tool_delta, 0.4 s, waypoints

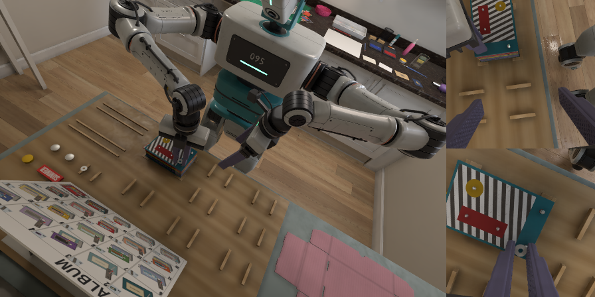R -2 600 383, -1 100 0, 97 1 -24, 17. L 151 521 386, -30 94 17, 47 0 88, 109. Camera 684, 18 78 59, 97 -23 0

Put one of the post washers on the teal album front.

R503507502499501500483 L500500500500500500500
